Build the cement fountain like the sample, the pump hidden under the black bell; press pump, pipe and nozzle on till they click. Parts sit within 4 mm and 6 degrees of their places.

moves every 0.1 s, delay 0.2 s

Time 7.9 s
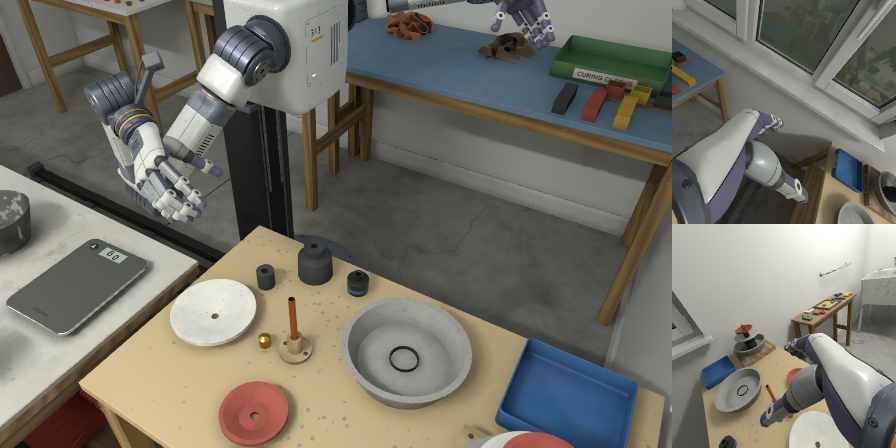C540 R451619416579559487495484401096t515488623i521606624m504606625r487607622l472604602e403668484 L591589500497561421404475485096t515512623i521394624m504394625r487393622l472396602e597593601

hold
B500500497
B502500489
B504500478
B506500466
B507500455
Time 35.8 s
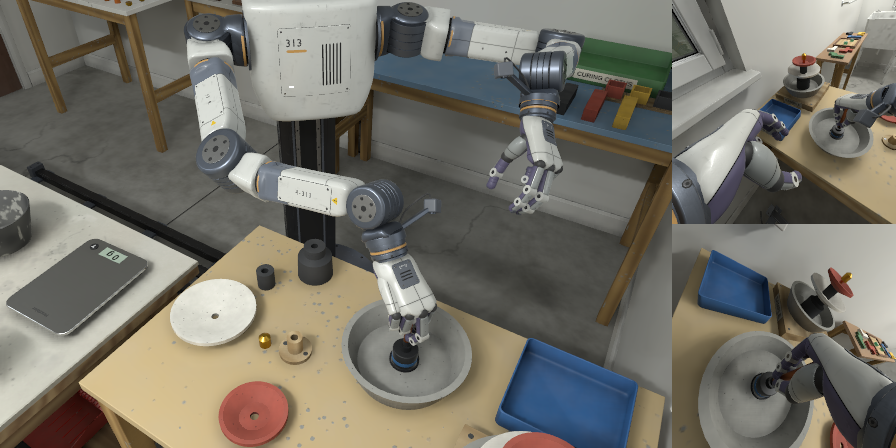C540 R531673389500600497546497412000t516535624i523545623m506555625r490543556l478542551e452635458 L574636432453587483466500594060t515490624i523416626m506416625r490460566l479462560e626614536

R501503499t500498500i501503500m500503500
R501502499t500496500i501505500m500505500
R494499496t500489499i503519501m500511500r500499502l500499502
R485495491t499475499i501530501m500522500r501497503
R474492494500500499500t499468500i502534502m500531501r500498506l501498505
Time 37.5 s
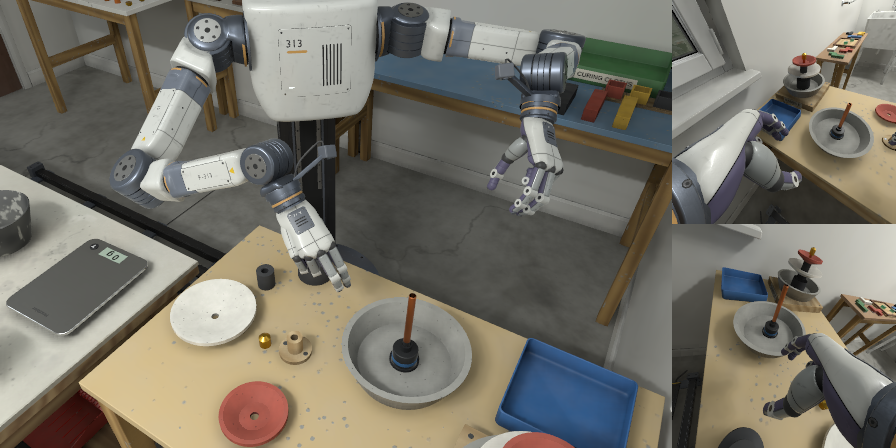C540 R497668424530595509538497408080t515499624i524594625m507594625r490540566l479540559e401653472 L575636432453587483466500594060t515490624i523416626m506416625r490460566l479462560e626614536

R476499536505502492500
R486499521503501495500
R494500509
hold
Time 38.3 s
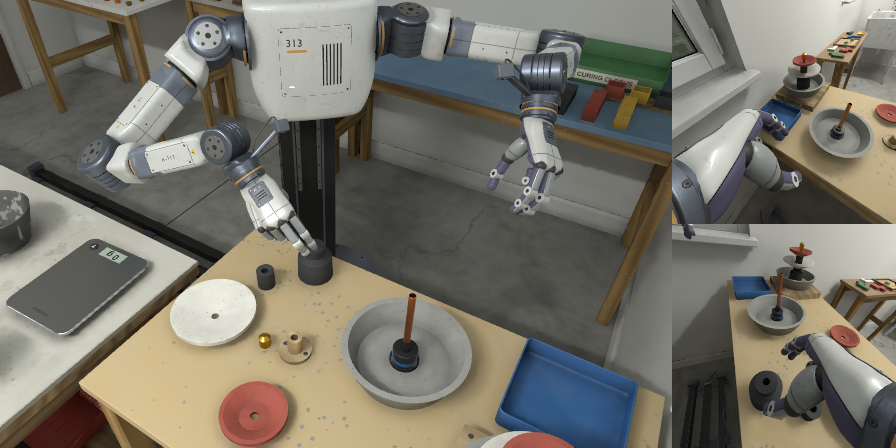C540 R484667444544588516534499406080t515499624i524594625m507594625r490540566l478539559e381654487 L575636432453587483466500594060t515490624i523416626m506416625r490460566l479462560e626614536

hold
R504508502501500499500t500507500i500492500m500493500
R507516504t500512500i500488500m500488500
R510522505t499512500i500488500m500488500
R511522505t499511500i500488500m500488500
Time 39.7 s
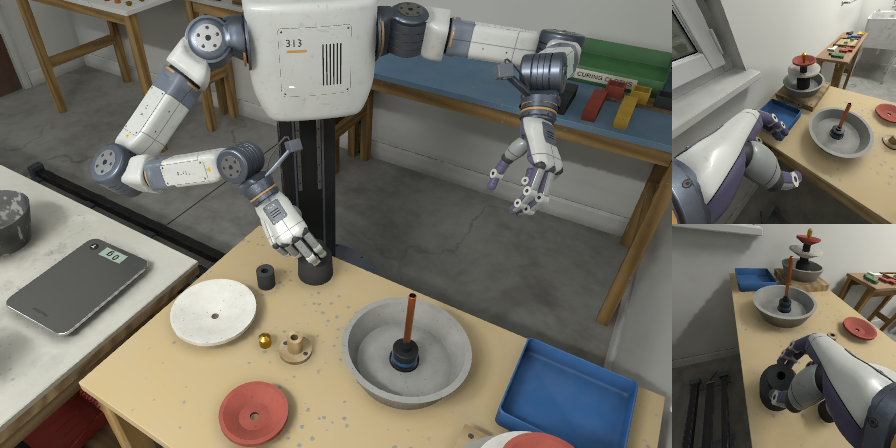C540 R490678446545588516534500406037t515519624i524571625m506572625r490540564l479539558e385661490 L575636432453587483466500594060t515490624i523416626m506416625r490460566l479462560e626614536

Rm500491498l501501498
Rr500500497l500500498
Ri499491498r500500497l500500498
hold
Rt502518497r500501498l500501498
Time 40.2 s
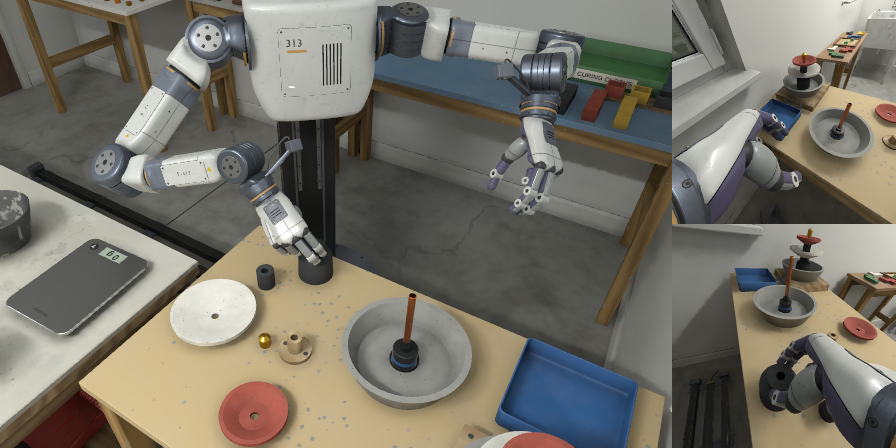C540 R490678446545588516534500406037t515519624i524570625m506571625r490540560l479540554e385661490 L575636432453587483466500594060t515490624i523416626m506416625r490460566l479462560e626614536

hold
hold
R501488498t502518496r500501499l500501499
R503476495
R510464486500502499500
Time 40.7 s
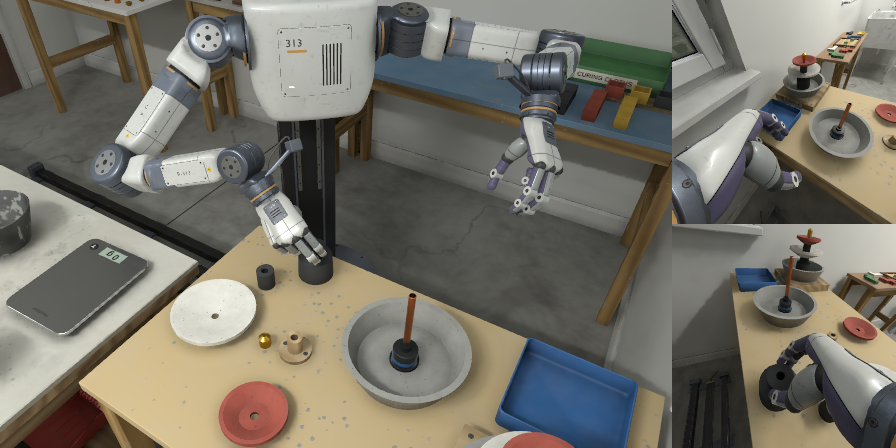C540 R490678446545588516534500406037t515519624i524570625m507571625r490541558l479541552e385661490 L575636432453587483466500594060t515490624i523416626m506416625r490460566l479462560e626614536

R517461476500504500500r499501499
R523460468500505500500
R525462465500504500500
R526464464500505500500
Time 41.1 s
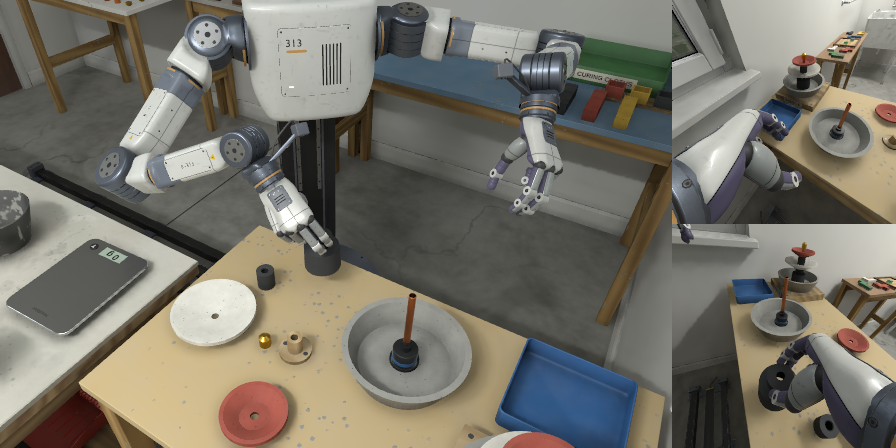C540 R494665440546588515531500405037t515519624i524570625m507571625r490542557l478541551e391658482 L575636432453587483466500594060t515490624i523416626m506416625r490460566l479462560e626614536

R525464464500505500500
R526464464500505500500
R525464464500505500500e535474474
R526464463499505500500e535471476
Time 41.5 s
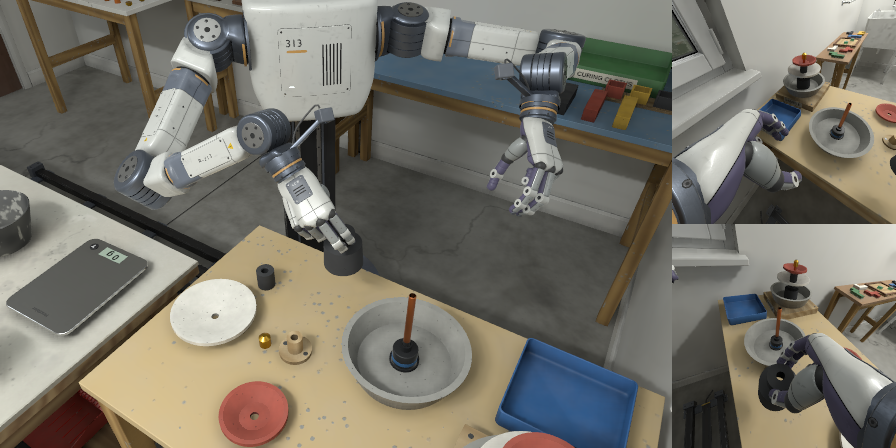C540 R504651425546588513525501403036t515519624i524570625m507571625r490542556l478542551e406652469 L575636432453587483466500594060t515490624i523416626m506416625r490460566l479462560e626614536

R525465463499506500500e535471480
R526465463499506499500e537471483
R527467463500506499500e538468485
R528472460499505500500
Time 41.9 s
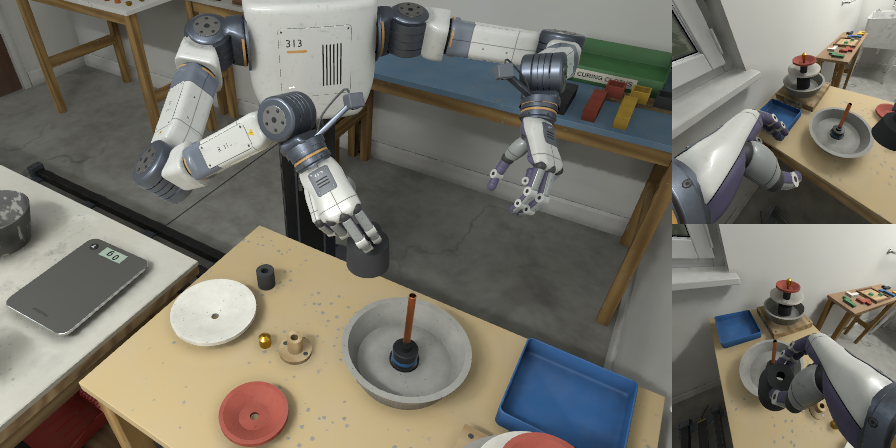C540 R515637410547588509518501402036t515519624i524570625m507571625r490542556l478542551e420641459 L575636432453587483466500594060t515490624i523416626m506416625r490460566l479462560e626614536

R529480459499505500500
R526498463499505500500
R521514471
R512529482499502500500
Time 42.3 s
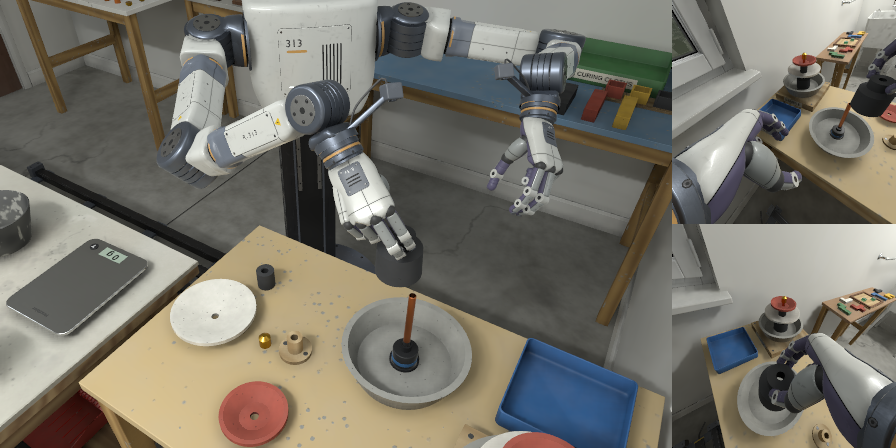C540 R526628395548588506512501401036t515519624i524570625m507571625r490542556l478542551e436629454 L575636432453587483466500594060t515490624i523416626m506416625r490460566l479462560e626614536

R505534492
R500534498
R499527500
R499516500
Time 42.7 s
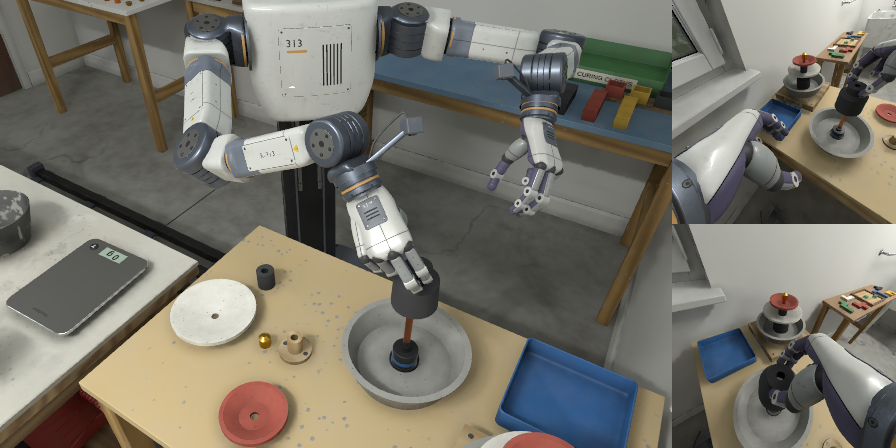C540 R530639388548588505509500400036t515519624i524570625m507571625r490542556l478542551e443630455 L575636432453587483466500594060t515490624i523416626m506416625r490460566l479462560e626614536

hold
hold
hold
hold
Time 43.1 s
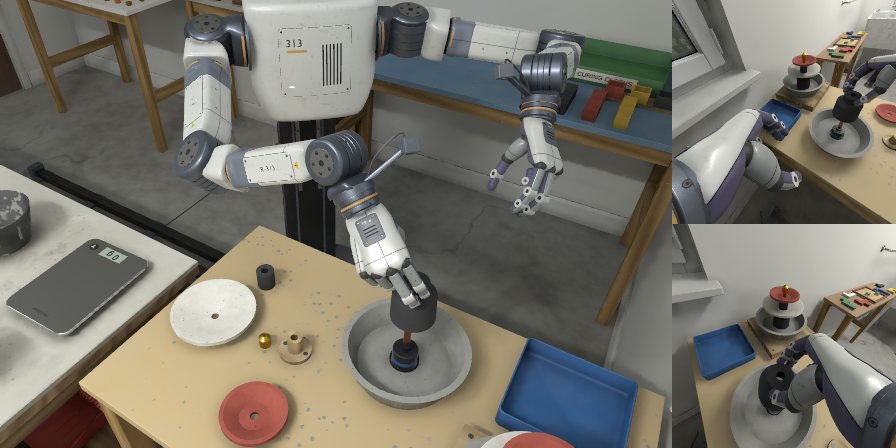C540 R530644388548588504509500400036t515519624i524570625m507571625r490542556l478542551e442634456 L575636432453587483466500594060t515490624i523416626m506416625r490460566l479462560e626614536

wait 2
R500500501
R500501501500501501500
R500503501500501502500
R500503501500500503500
R499503500
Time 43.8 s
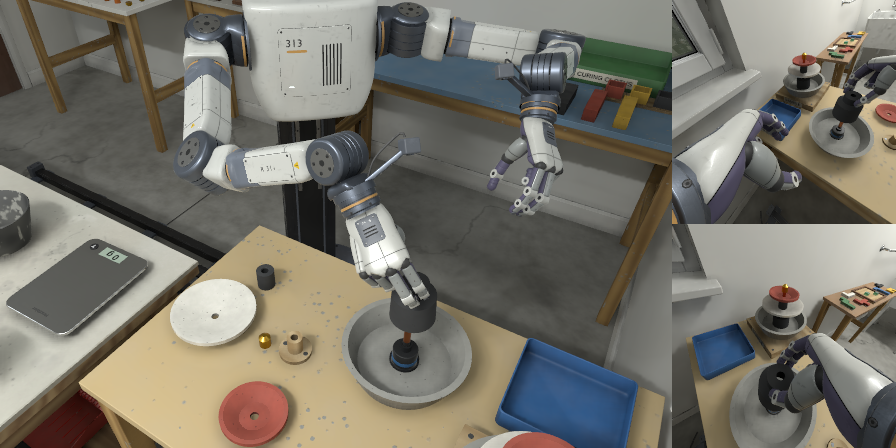C540 R530645388547588504509500400036t515519624i524570625m507571625r490542556l478542551e442634456 L575636432453587483466500594060t515490624i523416626m506416625r490460566l479462560e626614536

R499503500
R500504500
R500504501
R500504501
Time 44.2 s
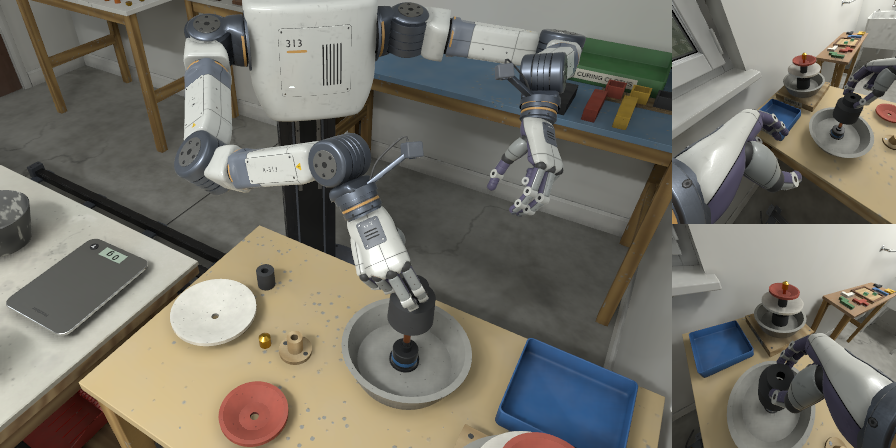C540 R530647388545589504509500400036t515519624i524570625m507571625r490542556l478542551e442634456 L575636432453587483466500594060t515490624i523416626m506416625r490460566l479462560e626614536

R500504500
R500503500
hold
hold
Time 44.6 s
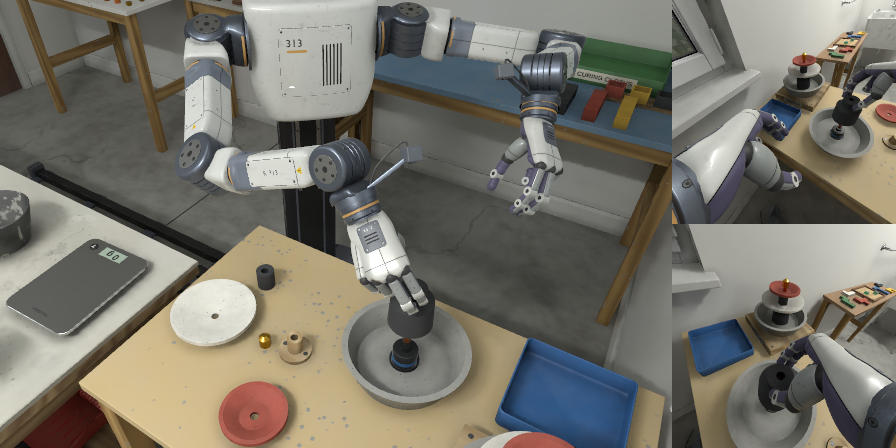C540 R530649388545589504509500400036t515519624i524570625m507571625r490542556l478542551e442635456 L575636432453587483466500594060t515490624i523416626m506416625r490460566l479462560e626614536

hold
R499510500
R499522500e496508502
R499533500
R500534500
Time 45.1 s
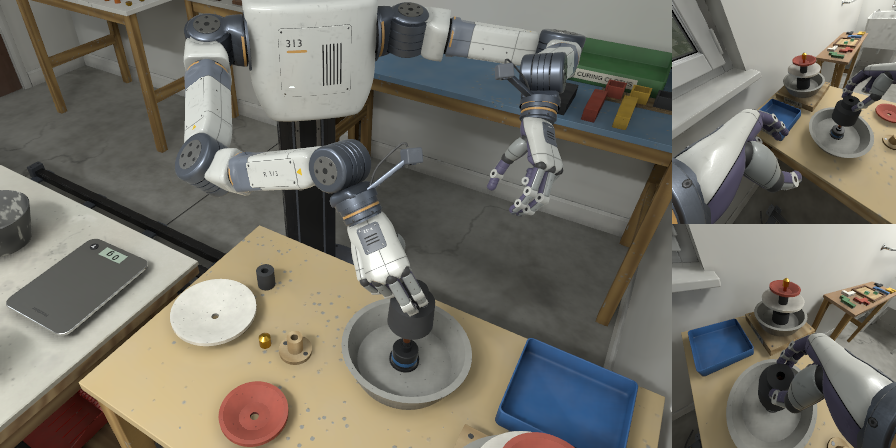C540 R530650388545589504509500400036t515519624i524570625m507571625r490542556l478542551e442636457 L575636432453587483466500594060t515490624i523416626m506416625r490460566l479462560e626614536

R500537500
R500536501
R500529501
R500521500
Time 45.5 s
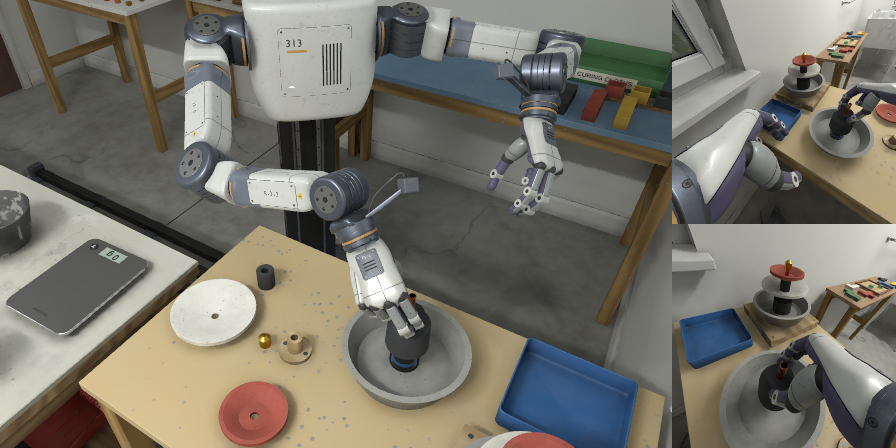C540 R530664388545589504509500400036t515519624i524570625m507571625r490542556l478542551e441642459 L575636432453587483466500594060t515490624i523416626m506416625r490460566l479462560e626614536

R500514500
R500510500
R500505501
R499501500
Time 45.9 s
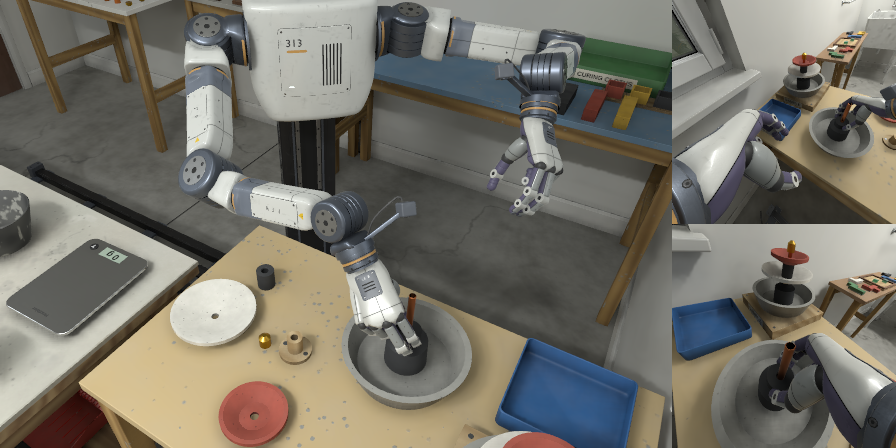C540 R530674388545589504509500400036t515519624i524570625m507571625r490542556l478542551e441647461 L575636432453587483466500594060t515490624i523416626m506416625r490460566l479462560e626614536

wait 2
Rt501509499i499496500m500495499
R500500500t499500500i499500500m500500501
R500499500t500498500i500502500m500502500
R498498500t500496500i500504500m500504500 L498501500
R489495499t500491500i500511500m500511499r500499502l500499501 L488505498501497501500
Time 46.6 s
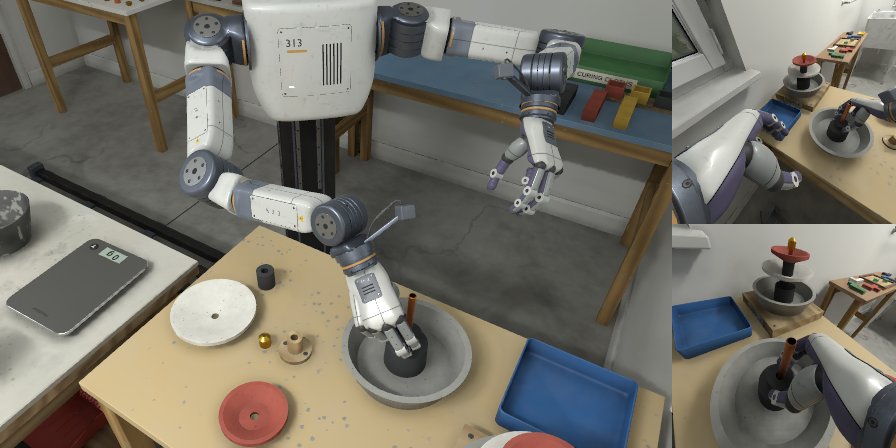C540 R530675388545589504509500400039t515518625i524571626m507572626r490542556l478542551e441647461 L575636432453587483466500594060t515490624i523416626m506416625r490460566l479462560e626614536

R478491498t500491500i500512500m500512500l500499504 L475510497502495503500
R469490500501503500500t500494500i500508500m500508500r500499506l500499503 L461516494504492505500
R464492504502507499500t500499500r500499504l501498504e468505502 L452520493505490506500
R459496510503513497500l501499504e463510507 L446522492505488506500
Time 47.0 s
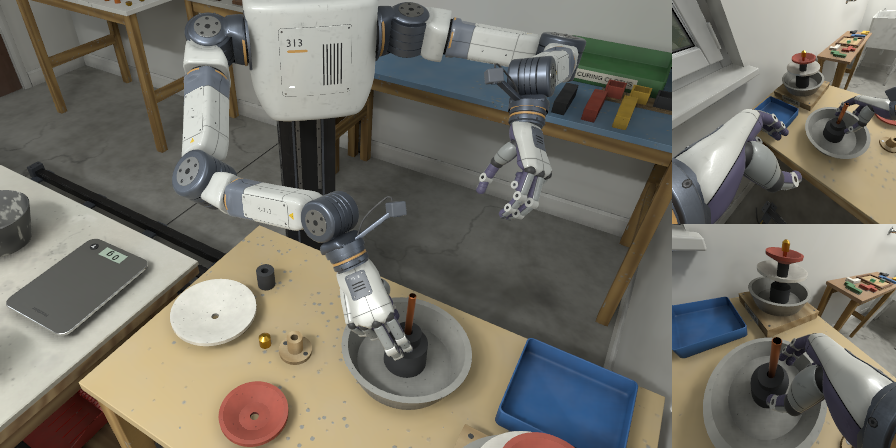C540 R524672388545589504509500400059t515509625i524583626m507583625r490541558l478540554e437647461 L569638431452586482462498592060t515490624i523416626m506416625r490460566l479462560e625615533

R455499513503517496500r500500502l501499504e461514511 L446522493504488506500
R453500516504519495500r500500502l500500502 L445522493504488506500
R453501517504520495500r500500502l500500502 L445523493505488507500
R453501517504520495500r500500502 L445523492505488507500e469515457
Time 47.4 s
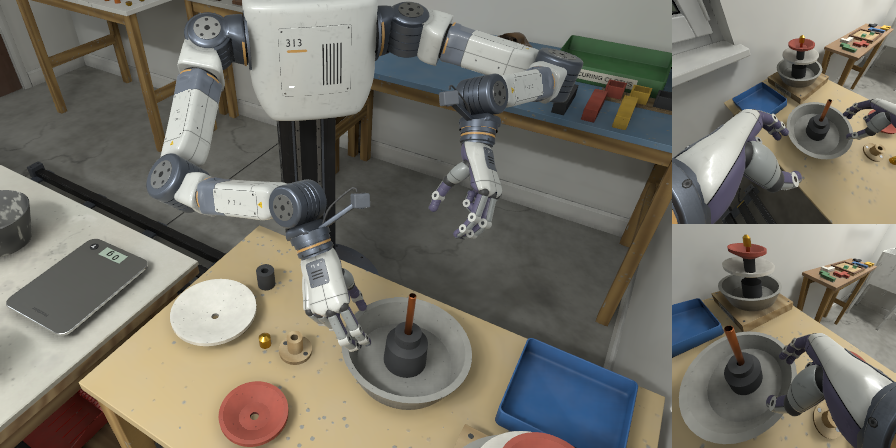C540 R506670393550587497487504401060t515509625i524584626m507584625r490540563l478539558e420653465 L545648428447582479447487584060t515490624i523416626m506416625r490460566l479462560e617622515

R453501517504520495500r500500502 L446523492505488507500
R452500516505520495500 L445523493505488506500
R453500516505520495500 L445523494505488507500
R454500516504519496500e471505518 L446523493505488507500
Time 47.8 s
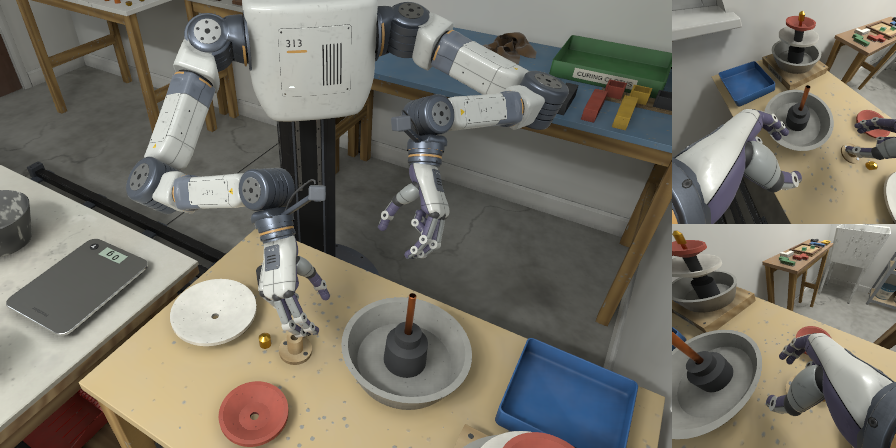C540 R490671398553584489464510407060t515509625i524584626m507584625r490540565l478539560e410657471 L526656425444579477437477574060t515490624i523416626m506416625r490460566l479462560e608626503

R454501517504519496500e471504519 L447522493505488507500
R454501517504520495500e472503519 L446522493505488506500
R454501517504520495500 L446523493505488506500
R454500516504520495500 L445523493504489506500e448515480
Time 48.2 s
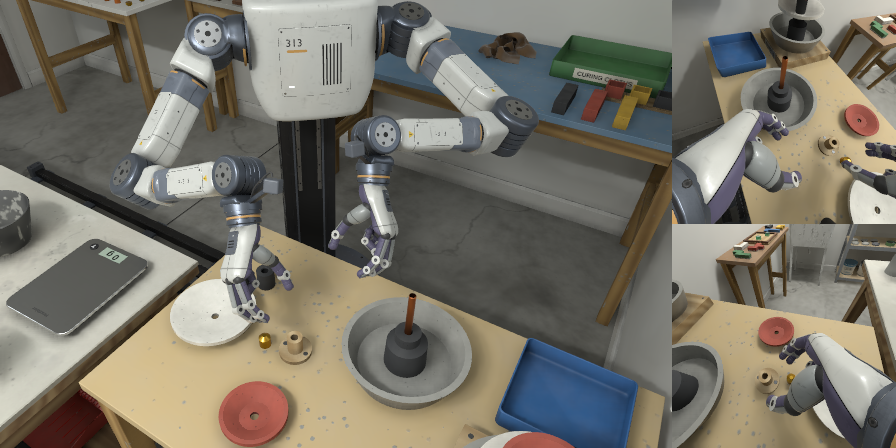C540 R471670405554581478442518421060t515509625i524584626m507584625r490540566l478539560e399660479 L505665423441576473429466561060t515490624i523416626m506416625r490460566l479462560e590635489

R454500516504519496500 L446522493504489507500e447513484
R455503516504519495500 L447522494504488506500e446512488
R455505516504520495500 L449521494505489506500e446512492
R455508517505520495500 L456518495504491505500e454509495
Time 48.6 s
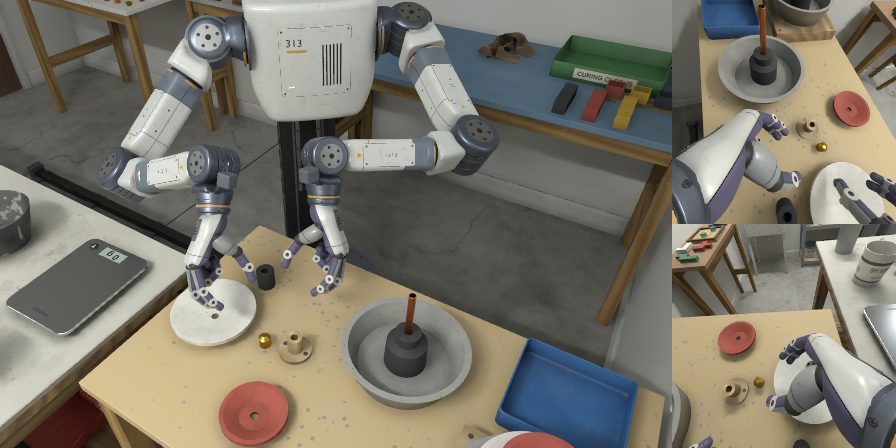C540 R453670411552579468424526440060t515509625i524584626m507584625r490540566l478539560e389661487 L483673420439572468423456547060t515490624i523416626m506416625r490460566l479462560e569641481

R456510516504520496500 L468513496503493504500e468501496
R458513516504519496500 L484507498e484498497
R460515515504519496500 Le495497498
R466514512504516496500 L500500500
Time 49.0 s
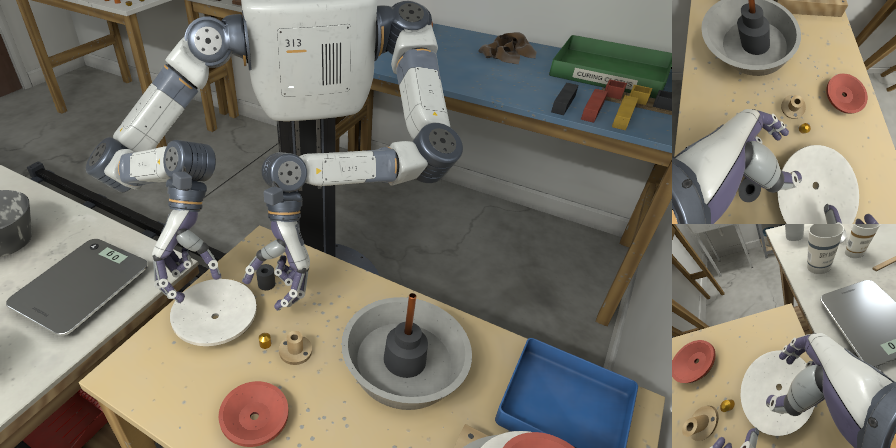C540 R436674417548577458413534464060t515509625i524584626m507584625r490540566l478539560e380661497 L467680418439571464421449536060t515490624i523416626m506416625r490460566l479462560e551644479

R475511509502512497500
R486506505501507499500
hold
hold
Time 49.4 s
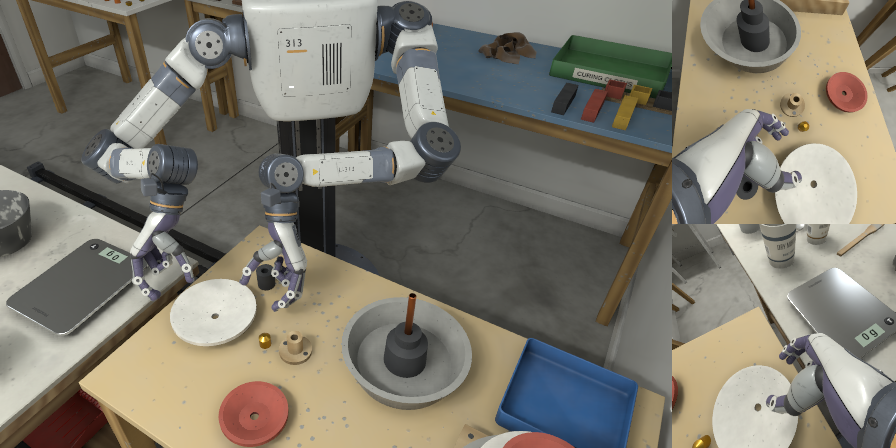C540 R423679422543577452410540483060t515509625i524584626m507584625r490540566l478539560e374661506 L467680418439570464421449535060t515490624i523416626m506416625r490460566l479462560e550643479

hold
hold
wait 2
R503508498501502504500t500505500i500496500m500495500 L498507498500500502500t500495500i500504500m500505500
R507516496501503507500 L495514496500501504500
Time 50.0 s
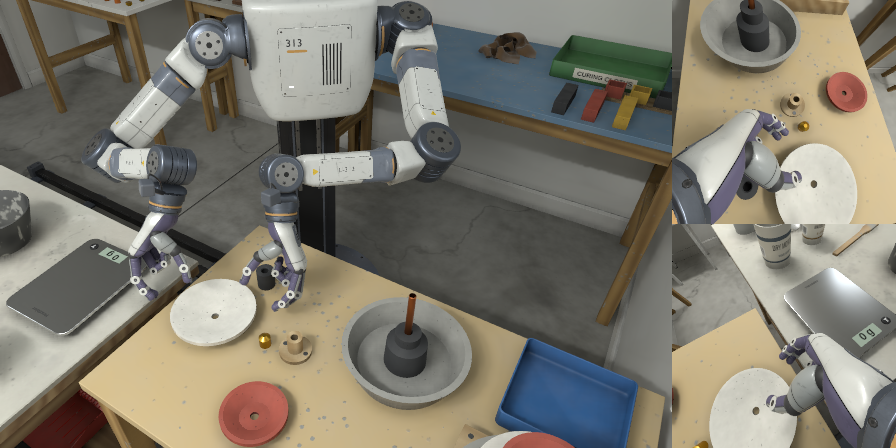C540 R422679422542577452409539484060t515509625i524584626m507584625r490540566l478539560e374661506 L467680418439570464421449535060t515490624i523416626m506416625r490460566l479462560e550643479

R509521495501504508500i500495500m500495500 L493519495500501504500t500495500i500505500m500505500e498503501
R508521493500503506500t500504500i500495500m500495500 L491518494500501503500t500496500i500505500m500505500e497496498
R507519493500502504500t500504500i500495500m500495500 L490515495t500496500i500505500m500505500e493495497
R506516492t500504500i500494500m500495500 L489513495t500496500i500505500m500505500
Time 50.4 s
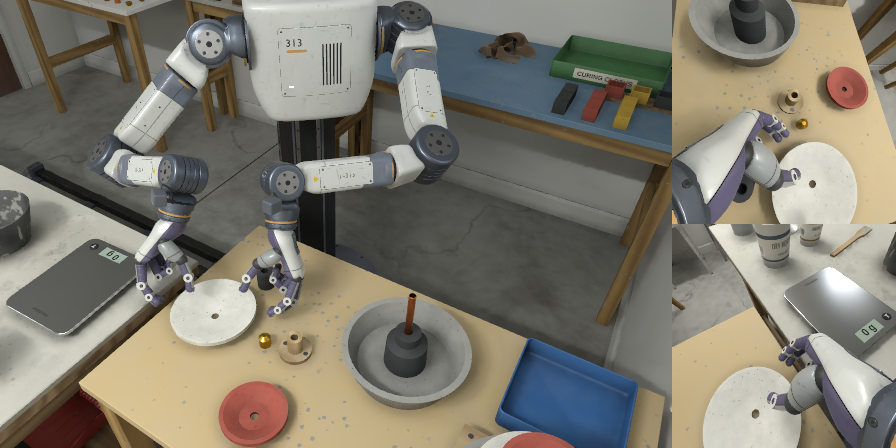C540 R424684420535580451406533488051t515514625i524580626m507579626r490540566l478539560e378664503 L465684417436568465424446536051t515486624i523420626m506420625r490460566l479462560e549645479

R504510495t500504500i500494500m500494500 L492509496t500496500i500506500m500505500
R503505498t500504500i500494500m500494500 L495506499t500496500i500506500m500505500
R503503499t500505500i500494500m500494500 L497505500t500496500i500506500m500504501
R503502499t500505500i500494500m500494500 L497504501t500496500i500506500m500504501
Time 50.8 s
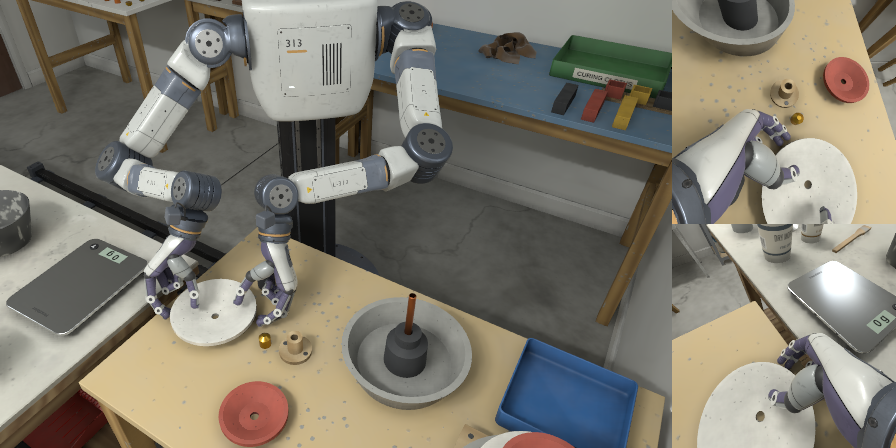C540 R427690418531581451405530490038t515519625i524572626m507572626r490540566l478539560e382666502 L461689415435567465424446537037t515481624i523428626m506429625r490460566l479462560e545644479

Rt500505500i500499500m500494500 Lt500496500i500506500m500504501
Rt500505500m500495500 L498503501t500495500i500501500m500505500
Rt500505500m500495500 Lt499495500i500500499m500505500
Rt500505500m500494500 Lt499495500m499505500
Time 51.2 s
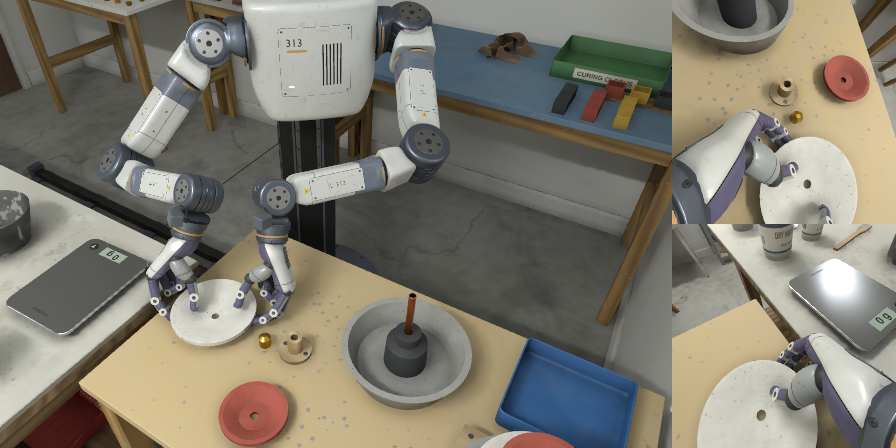C540 R427691418531581451405530490028t515524625i524569626m507565625r490540566l478539560e382667502 L460690415435568465424446536028t516477624i524432626m507435625r490460566l479462560e545644479

Rt500505500m500495500 Lt500495500m499505500
R500500500t499505500m500494500 Lt500495500m500505500
Rt499505500m500499500 Lt500495500m500505500
Rt500505499 L500499500t500495500m500499500
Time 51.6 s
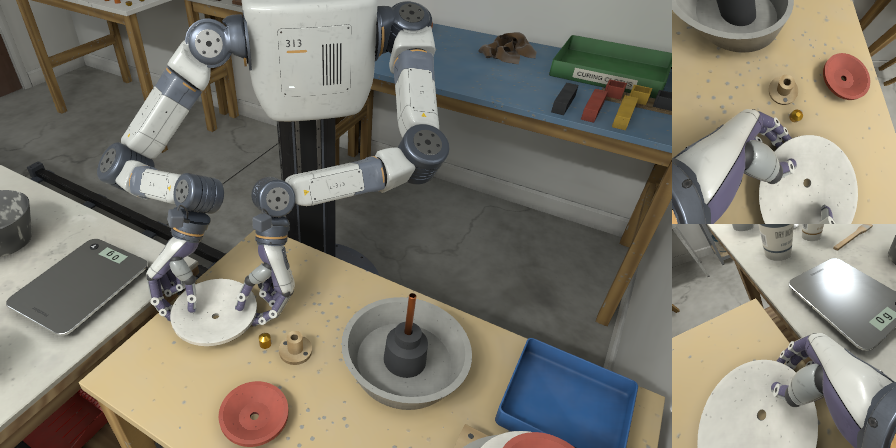C540 R427691418531581451405530490020t516530625i524570626m507559626r490540566l478539560e382667502 L460691415435567465424446536019t515471624i524432625m506441625r490460566l479462560e545645479

Rt500503499i499496499m499496498 Lt500495500i500499500m500499499
Rt501509497i499492498m499492497r500500499l501500498 Lt500495500m500499499
Rt501511496i499491498m499491496r500500497 Lt500495500
Rl501501497 Lt500497500
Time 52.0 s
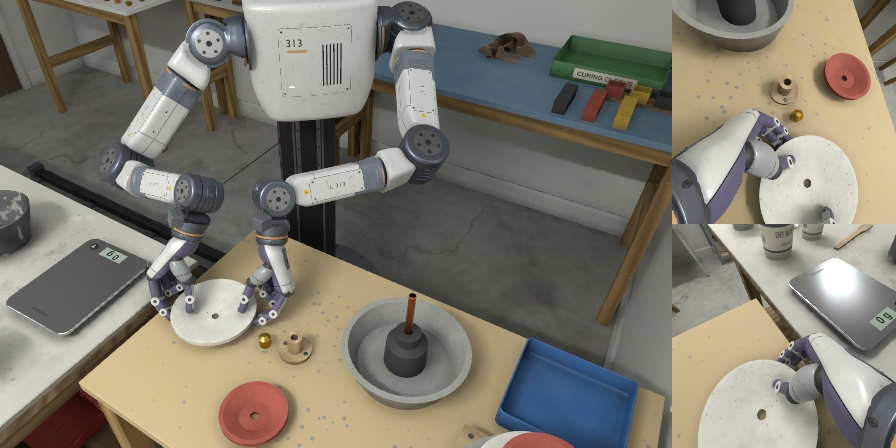C540 R428691418531581451405530490015t515534624i524570626m507558626r490540566l478539560e382667502 L460690415435567465425445536013t515465625i524432625m506442626r490460566l479462560e545645479

Rt500513496r500500497 Lt500495498i500503500m500504499r500500499l500499499
Rt500514495i499492498m500492496r500500497l501500497 Lt501489495i499506499m499507497r500500497l501499498
Rt500516495m500491496l500500498 Lt501484493i499508498m499510495l501499497
Rt500515495r500500497l500500498 Lr500500497
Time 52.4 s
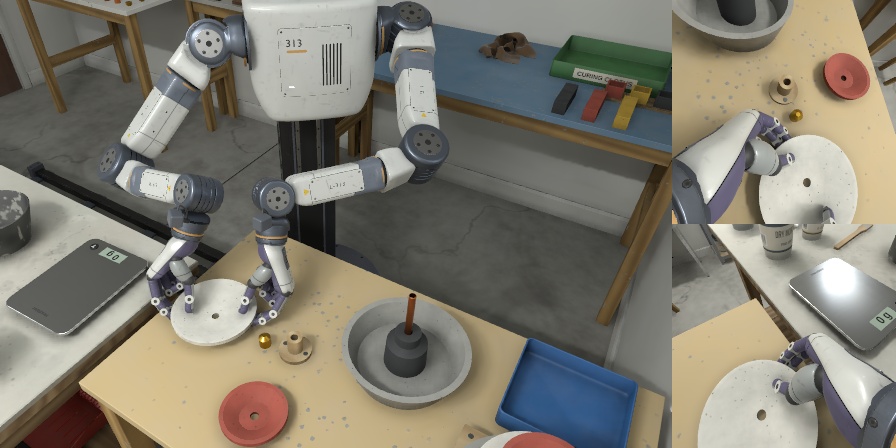C540 R427691418531581451405530490012t516534624i524567625m506556625r490540563l479540557e382667502 L460690415435567465425445536011t515462625i524431625m506441626r490460566l478461560e545645479

Rr500501497l500500498 Li499507498r500500497l501500498
Rl500501498 Lt500487495r500500497l500500498
Lr500500497l500500498
R500494500t499515495r500501498l500501498 L501494500r500500497l500500498
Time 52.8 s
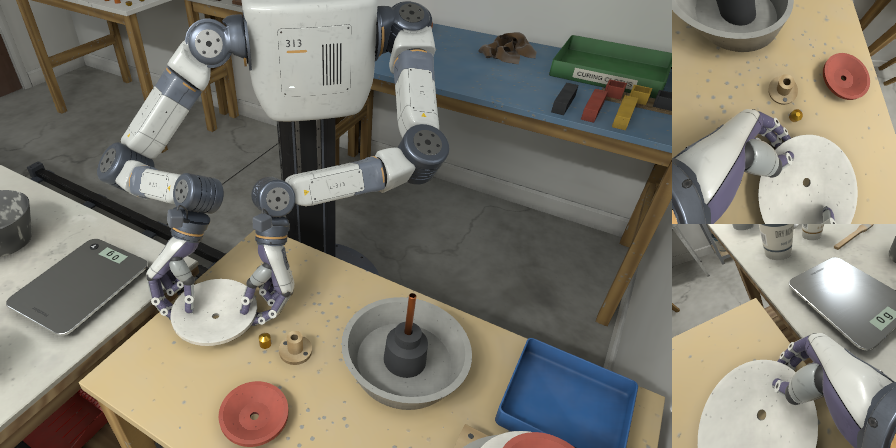C540 R428691418531581451405530490012t516535624i523567625m507555626r490540559l479540554e382667502 L460690415435567465425445536007t516460623i523433625m506442625r490460562l479460556e545645479

R501483500 L502483500
R506472498 L506471498m500509496r500499497l500499498e508481492
R513466495501499501500r500501499l500501499 L514465497500499500500e516471489
R523467491501497501500 L524466495501497500500e521478493
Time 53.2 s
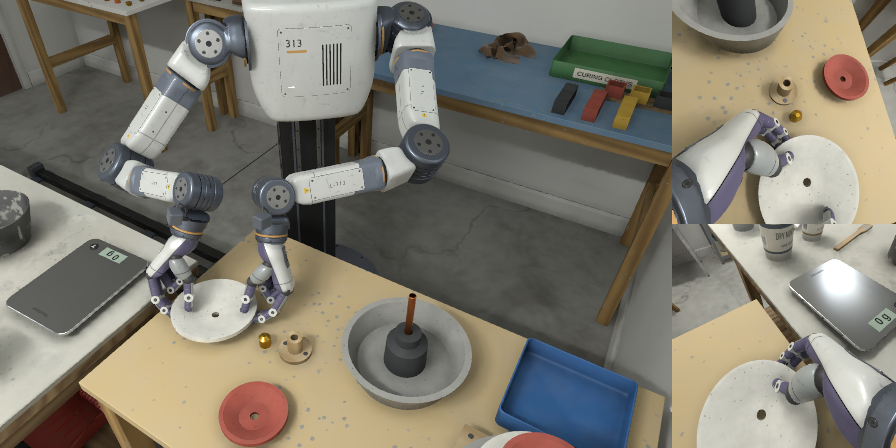C540 R428689417531581451405530490011t516535624i523566625m507556626r490541557l478541552e382667501 L460688415435567465425445536007t516460623i523434625m506442625r490460559l479460554e545644479

R533470488502496501500 L534471493502496500500t500487495r500499499l500499498
R539473486502495501500 L540474491502496500500
R541474484502495500500e527483462 L542474490502496500500
R541475485502495501500e516469460 L541475491502495500500r499499499
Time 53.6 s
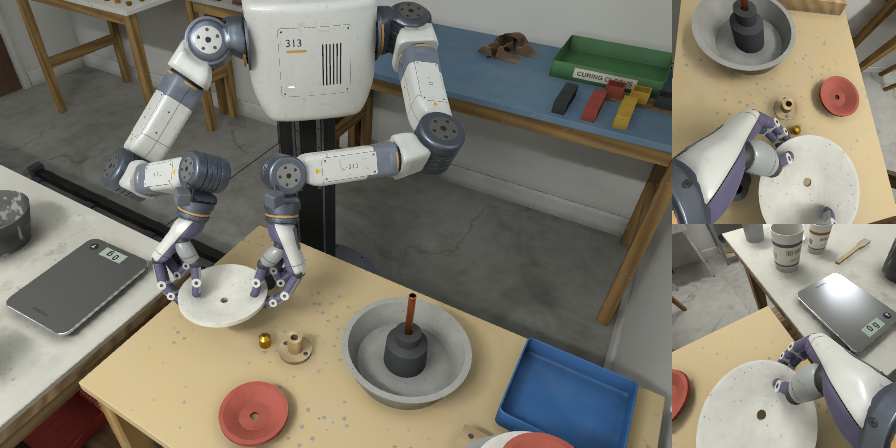C540 R436676414533582453406530487011t516535624i523566625m507556626r490542556l478542551e389665491 L468676413436568464424445533007t516460623i523434625m506442625r490459557l478459552e552636476

R540475485502495501500e512460459 L540475491502495500500
R540475485502495501500t498515495m499491495r499501500e516461462 L540475491502495500500
R540476485502495500500e521465467 L541475491502495500500
R541475485502495500500e526469471 L541475491502495500500t499488496i500506499m499510495r500499500
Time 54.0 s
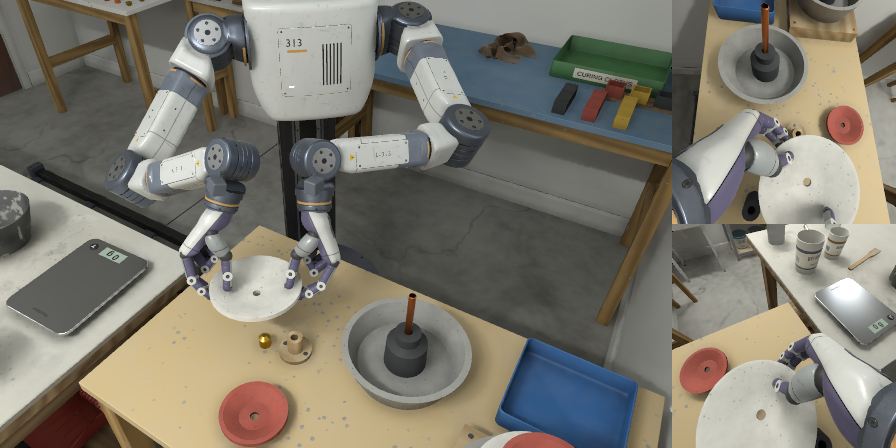C540 R452666408535583458406530482011t516535624i523566625m507556626r490542556l478542551e398655475 L484666409438568462422444527007t516460623i523434625m506442625r490458556l478458551e563632477

R540475486502495500500e530472475 L541475491502496500500
R541475485501495501500e534475478 L541474490501495500500
R541475485501495501500e537477481 L541475491502495500500
R541476485502495501500e539478484 L540476491502495500500
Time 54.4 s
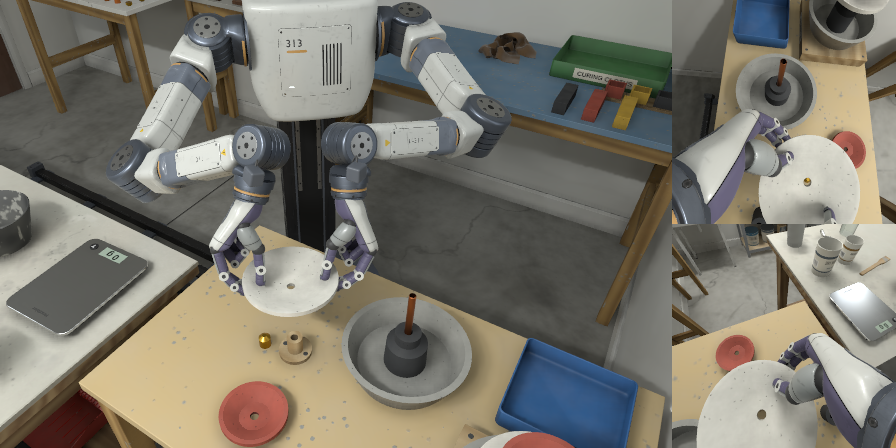C540 R470656401538585463408531476011t516535624i523566625m507556626r490543556l478542551e411640461 L502655404440569460420443519007t515460624i523434625m505442625r490457556l478458551e575625478

R541476485502495500500e540477486 L540475491502496500500
R541477485502495500500t497515495i500494499e540477489 L541476491502495500500
R542478485501494501500e538470490 L542477491502495500500
R544481485501494501500e535461491 L543481491502495500500
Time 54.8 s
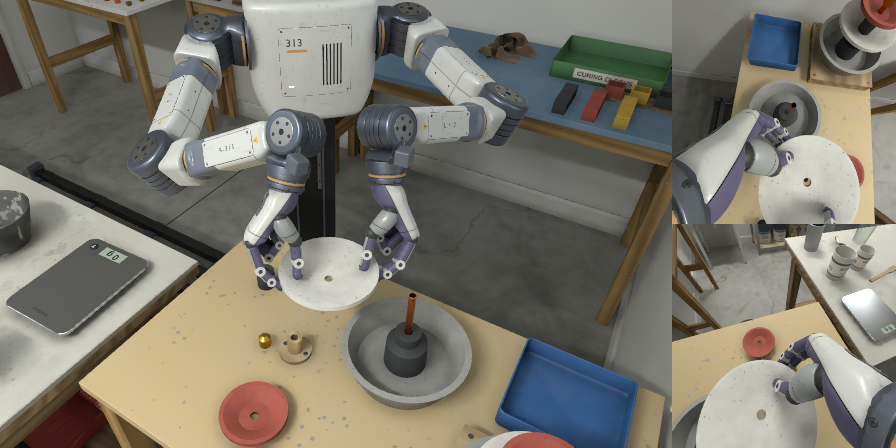C540 R484648396540586467409531471011t516535624i523566625m507556626r490543556l478542551e423633456 L516647401443570458420442513007t515460624i523434625m505442625r490457556l478458551e580621480

R545486485501495501500e533456494 L544486490501495500500
R544492484502496500500e537460498 L543492490501495500500
R543497484502496500500 L542496490501496500500
R534504488501496501500 L534504492501497499500
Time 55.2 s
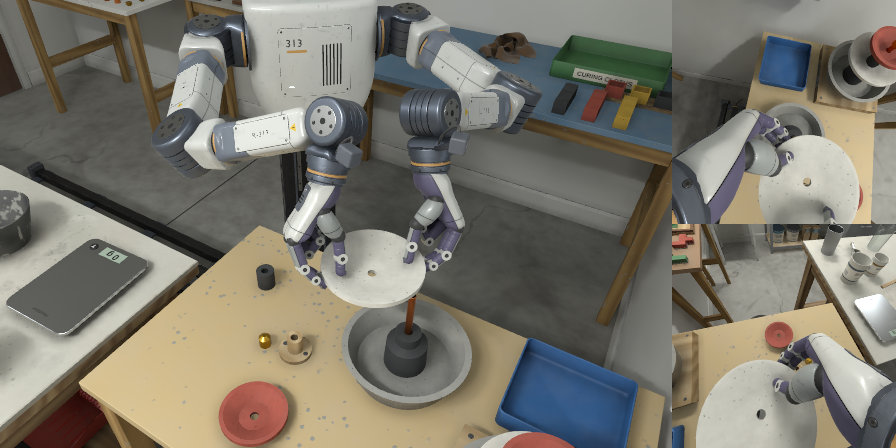C540 R501641390542586472412532466011t516535624i524566625m507556626r490543556l478542551e437620452 L533640397445571456419441506007t515460624i523434625m505442625r490457556l478458551e586617482

R521512493 L521511495501498499500
R508514497 L508513498
L501507500
Rt496514494 Lt498489495m500511494
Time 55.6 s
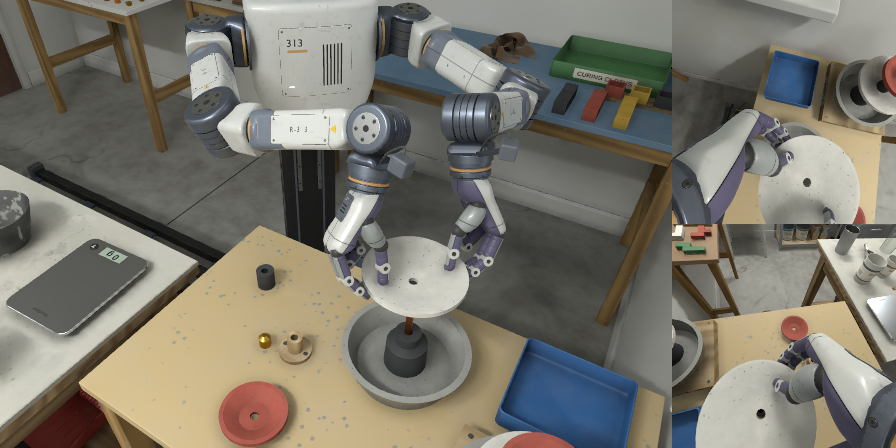C540 R515642385543587476413532462011t516535624i524566625m507556626r490543556l478542551e452612454 L547641393447572455419441501007t515460624i523434625m505442626r490457556l478458551e589617485

hold
L501499501
hold
hold
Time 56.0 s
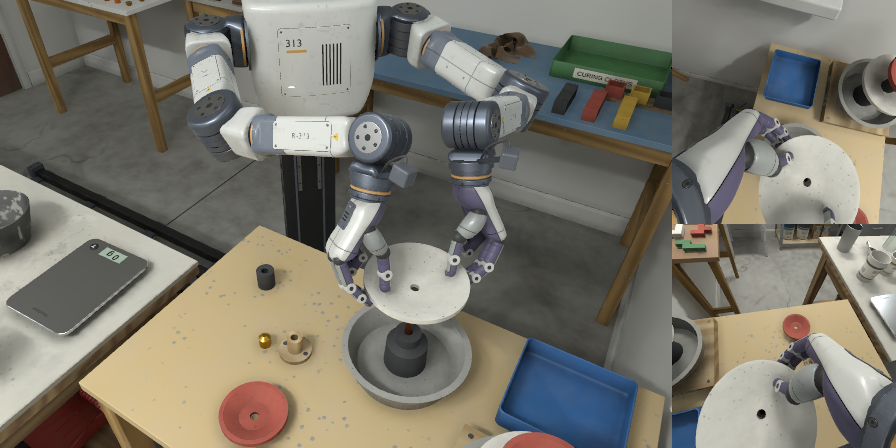C540 R515644385543587476413532462011t516535624i524566625m507556626r490543556l478542551e452613454 L547644393448572455419442501007t515460623i523434625m505442625r490457556l478458551e590618485

hold
hold
R500500501
R499501500499499499500 L500500501499500499500
R498503500 L499501501499500498500
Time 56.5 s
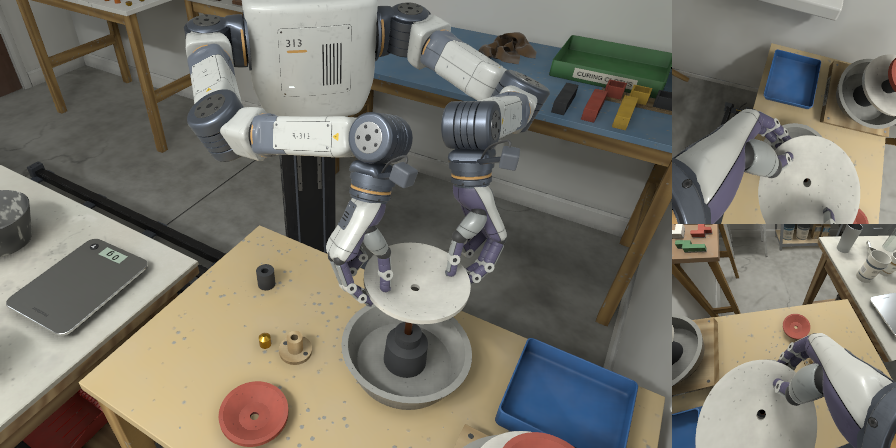C540 R516644385543587476413532462011t516535624i524566625m507556626r490543556l478542551e452614454 L547644393448572455419442501007t515460623i523434625m505442625r490457556l478458551e590618485

R497504501499500498500 L498501501499500498500
R498504501499500498500 L498501501499500498500
R499504501499500499500 L499502501
R499504500 L500503500
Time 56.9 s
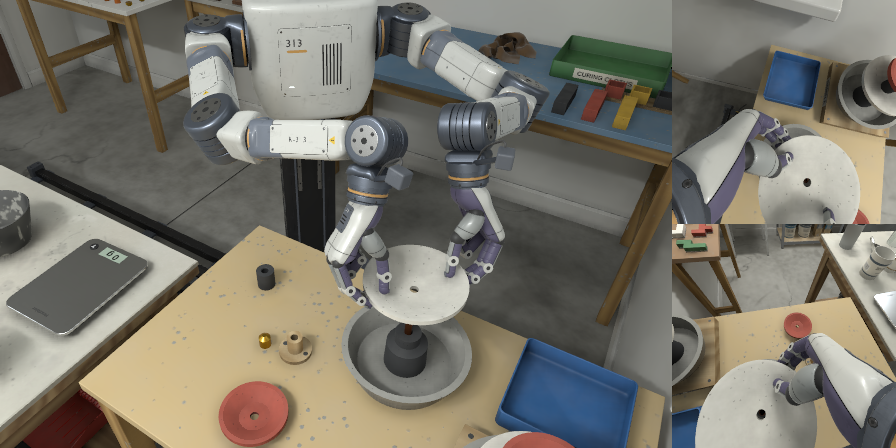C540 R515646385546585475414534462011t515535624i524566625m507556626r490543556l478542551e450616453 L546644393449573453417444502007t515460623i523434625m505442625r490457556l478458551e590618485

R500504501 L500503500
R500504501 L500504501
R500504501t495514495m499490494 L500504501
R500504501 L500504501
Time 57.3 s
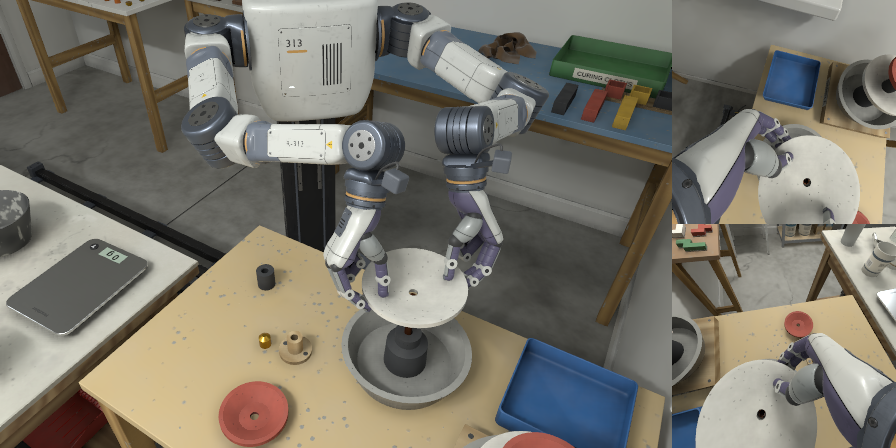C540 R515647385546585475414535462011t515535623i524566625m507556626r490543556l478542551e449617453 L546646393450573453417444502007t515460623i523434625m505442625r490457556l478458551e590619485

hold
R500501500499499501500
hold
hold
